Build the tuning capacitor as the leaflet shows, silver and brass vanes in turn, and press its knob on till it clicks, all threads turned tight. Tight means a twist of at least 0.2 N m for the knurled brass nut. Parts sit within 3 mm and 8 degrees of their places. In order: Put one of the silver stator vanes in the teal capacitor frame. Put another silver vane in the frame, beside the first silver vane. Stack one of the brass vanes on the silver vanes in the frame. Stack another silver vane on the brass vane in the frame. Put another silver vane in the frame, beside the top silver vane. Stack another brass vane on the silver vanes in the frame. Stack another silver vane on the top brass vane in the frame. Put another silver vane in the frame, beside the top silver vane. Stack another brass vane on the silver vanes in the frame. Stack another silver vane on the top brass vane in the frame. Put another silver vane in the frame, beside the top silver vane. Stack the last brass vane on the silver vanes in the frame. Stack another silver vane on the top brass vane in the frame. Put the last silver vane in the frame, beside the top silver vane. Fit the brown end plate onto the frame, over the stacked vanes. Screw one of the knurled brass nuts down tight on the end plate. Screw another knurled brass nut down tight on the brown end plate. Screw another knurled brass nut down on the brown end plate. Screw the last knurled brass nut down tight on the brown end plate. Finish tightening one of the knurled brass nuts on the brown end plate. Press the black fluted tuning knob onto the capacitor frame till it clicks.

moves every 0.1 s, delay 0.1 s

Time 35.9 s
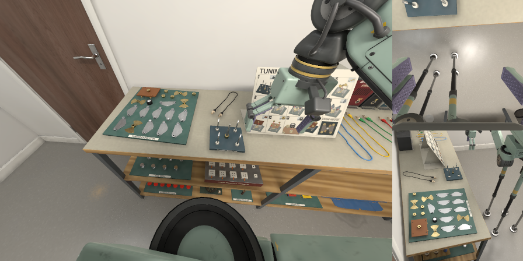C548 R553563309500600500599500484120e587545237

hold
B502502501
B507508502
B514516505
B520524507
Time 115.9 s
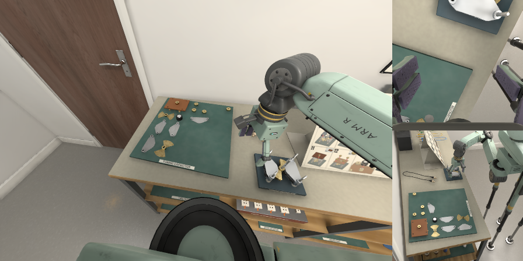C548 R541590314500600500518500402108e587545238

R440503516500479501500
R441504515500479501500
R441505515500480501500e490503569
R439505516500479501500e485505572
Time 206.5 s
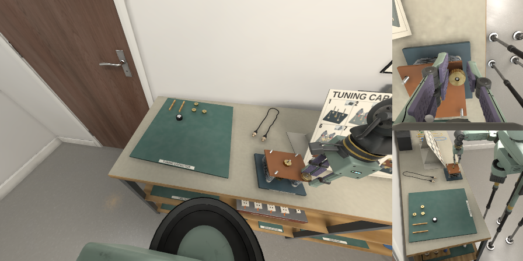C548 R593599291499600500471500404027e576548203

R475500509
R479500505
R492500498
R513500492
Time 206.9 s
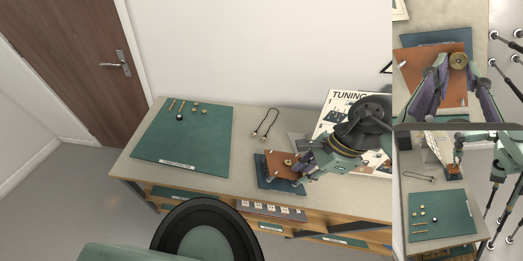C548 R586599292500600500471500404027e576546203

R525500491
R521500495
R509500501
R495500504e500496502
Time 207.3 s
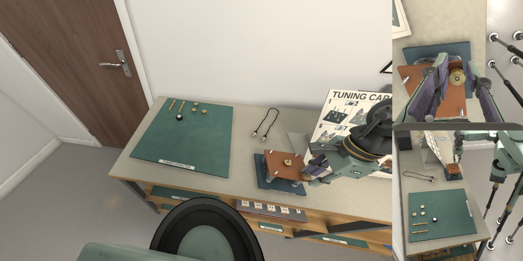C548 R593599291499600500471500404027e576548203

R487500502e498495500
R489500501e498497498
Re499499499
hold
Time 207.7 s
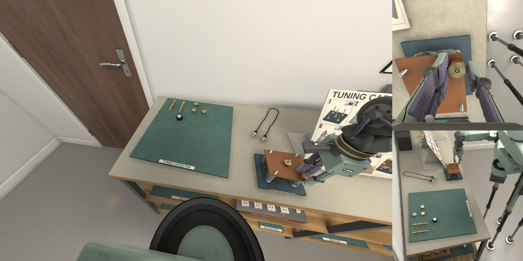C548 R589599291500600500471500404027e576547203

hold
R500500500500500500485
hold
hold
hold
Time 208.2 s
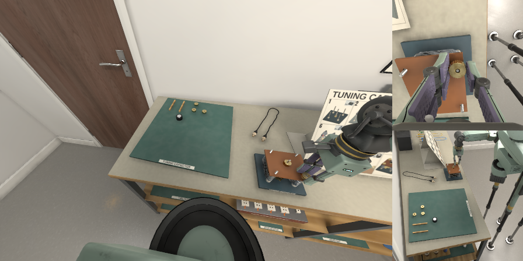C548 R589599291500600500471500404025e576547203

hold
hold
hold
hold
R500500500500523500500
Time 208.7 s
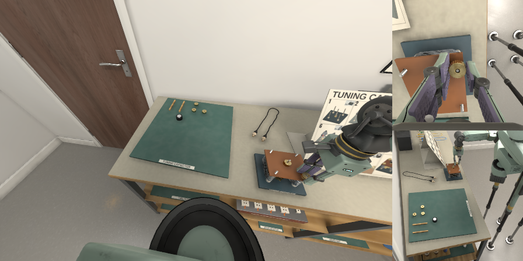C548 R589599291500600500471500404024e576547203

R500500500500546500500e499498499
R500500500500553500500e500500499
R500500500500551500500e501502500
R500500500500547500500
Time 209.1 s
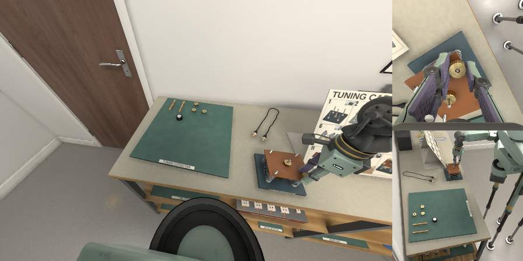C548 R589599291500600500420500440024e575546202

R500500500500543500500e501503500
R500500501500540500500e502504500
R500500501500537500500
R500500501500533500500e501502500
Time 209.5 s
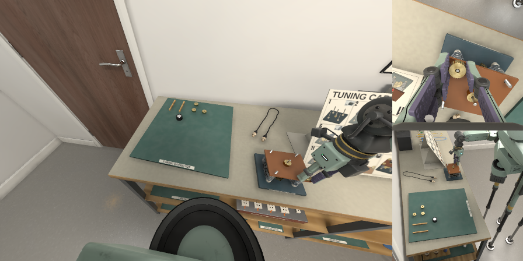C548 R589599291500600500400500499024e575545203

R501500501500531500500e502505500
R501500501500528500500
R501500501500526499500e497493500
R501500501500523499500e502504500
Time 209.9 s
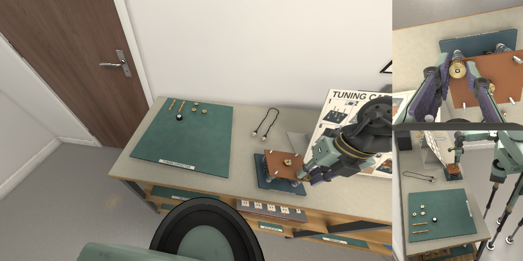C548 R589599291499600500410500543024e575545203

R501500501500521499500e504508500
R501500501500519500500
R501500501500518500500
R501500501500518499500
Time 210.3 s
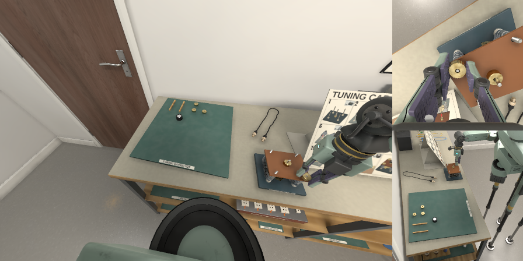C548 R589599291499600500427500569024e575546203

R501500501500518499500e500500500
R501500501500517499500e504509500
R501500500500517499500
R501499500500517500500
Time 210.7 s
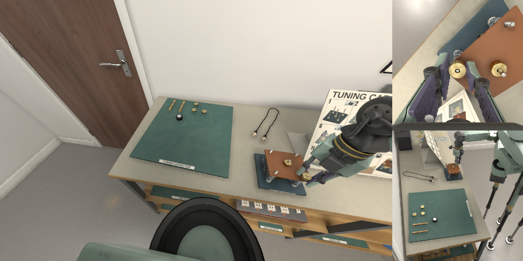C548 R589599291500600500448500586024e576547203

R502499500500517500500
R502499500500517499500e498496500
R501499500500517499500e501502500
R501499500500517499500e504509500
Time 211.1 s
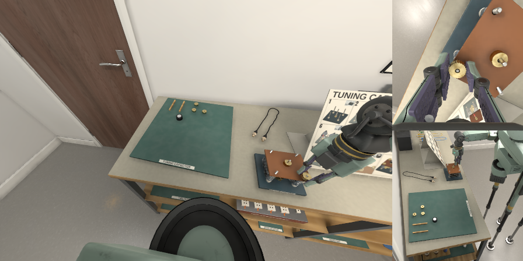C548 R589599291500600500472500596024e575545202

R502499500500517499500
R502499500500517500500
R502499500500518500500
R502499500500517499500
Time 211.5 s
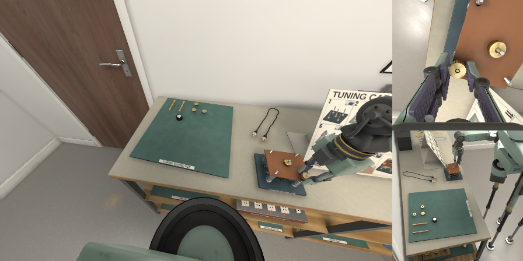C548 R589599292499600500498500600024e575545203

R502499500500517499500e501502500
R502499500500517499500e505511500
R502499500500517499500
R502499500500517499500
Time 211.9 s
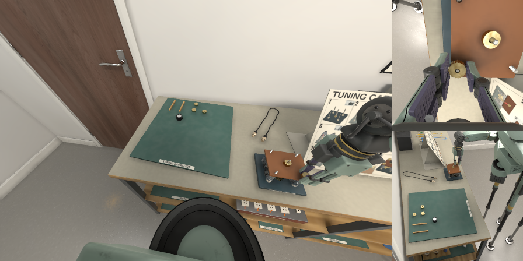C548 R589599292500600500523500597024e576547203

R502499500500518500500
R502499500500518500500e498495500
R502499500500516499500e501502500
R502499500500513499500e503506500
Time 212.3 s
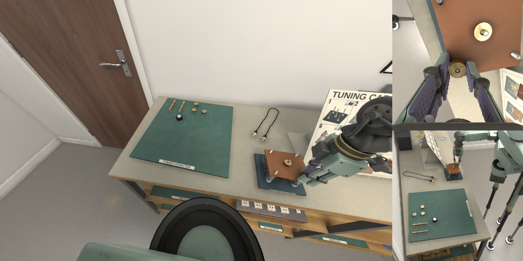C548 R589599292499600500548500588024e575546203

R501499500500508499500
R501499500500506499500e501503500
R501499500500506500500
R501499500500506500500
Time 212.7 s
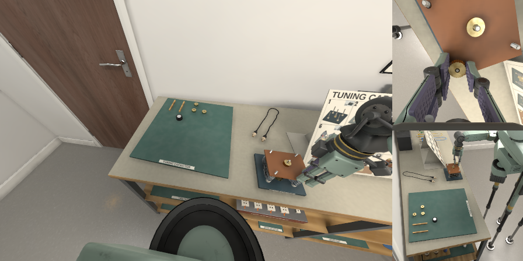C548 R589599292500600500558500581024e576547203

R501499500500506500500
R501499500500507500500
R501499500501507499500
R500499500501506499500
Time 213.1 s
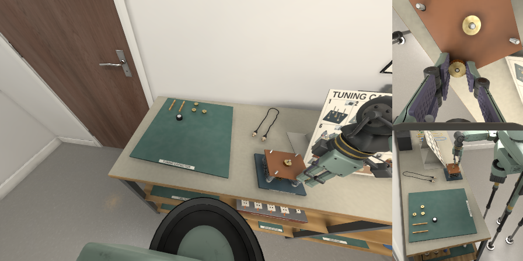C548 R589599292500600500565501576024e576546203

R500499500500506500500
R501499500500506500500
R501499500500506500500
R500499500500507500500
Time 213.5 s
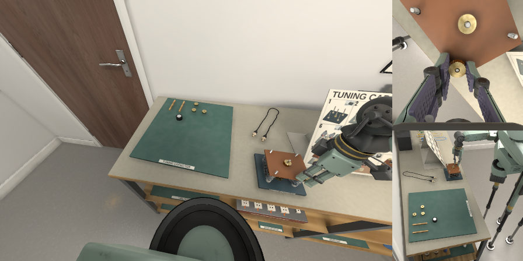C548 R589599292500600500571500570024e575545203

R500499500500507500500
R500499500500506500500
R500499500500506500500e501502500
R500499500500506500500e502505500
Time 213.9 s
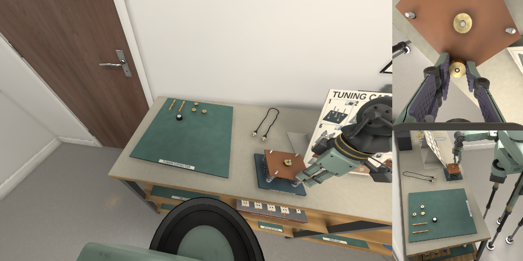C548 R589599291500600500577500564024e575545203

R500499500500507500500e502505500
R500499500500507500500e502504500
R500499500500506500500e503506500
R500499500500506500500
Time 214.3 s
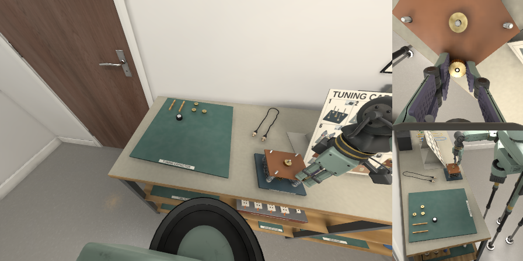C548 R589599291500600500583500556024e576547203

R500499500500506500500
R501499500500507500500
R501499500500508500500
R501499500500511500500
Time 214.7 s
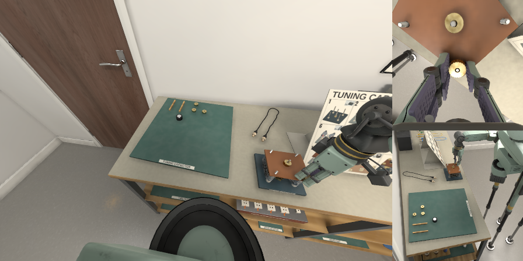C548 R589599291500600500587500549024e576546203

R501499500500515499500e498496500
R501499500500513499500
R500500500500500500500
hold
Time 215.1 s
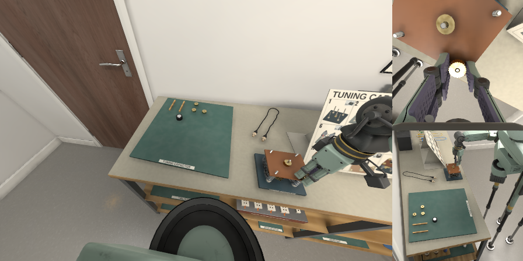C548 R589599291500600500594500535024e575545203

hold
hold
hold
R500500499500499500510
hold
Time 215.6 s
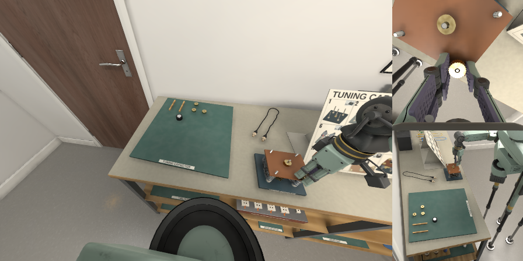C548 R589599291500600500593500538023e575546203

hold
hold
hold
hold
R500488501500500500504
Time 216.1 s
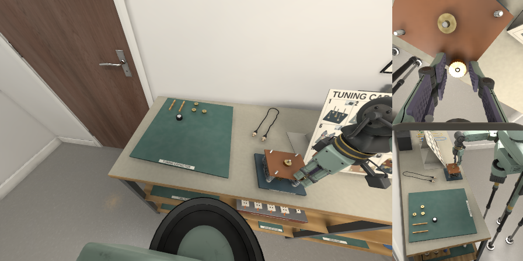C548 R589599291500600500592500538034e575546202

R499477502500498500500e502498505
R493471510500486500500e507499512
R485474520500473500500e511498522
R476483531499463500500e516500533
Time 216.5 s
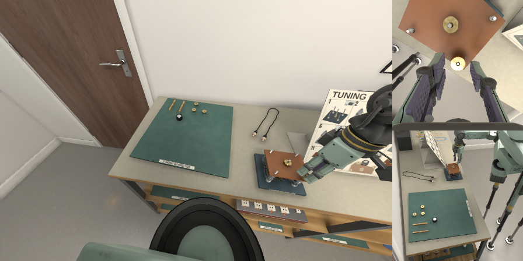C548 R587590294500600500586500551038e578545208

R471495539499458500500
R468500544500456500500
R467502543500456500500
R468503542501457501500
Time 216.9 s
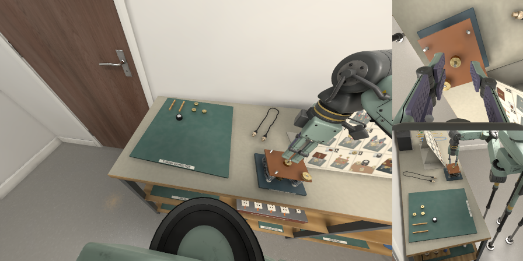C548 R576587309501600499547500588038e584546222

R468505543501456501500
R468507542501457500500
R468507542501457500500
R469508542501457500500e499506552
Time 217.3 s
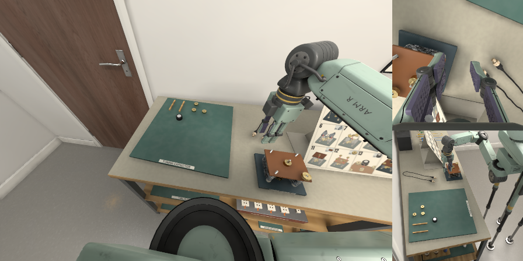C548 R561589330500600500474500597038e589550251

R469509541500457500500
R468508541501457500500e492503548
R468508542501456500500e487496546
R470508541501457500500e485500545
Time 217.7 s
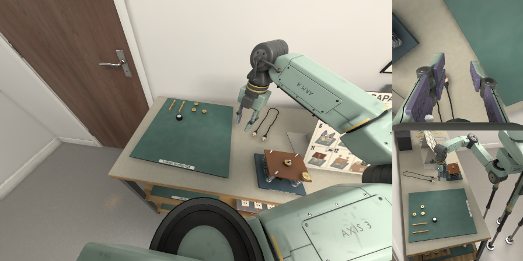C548 R547593349500600500420501560038e586551273

R469508542501457500500e483507547
R469509542501457501500
R469508541501457500500
R470508541501458500500
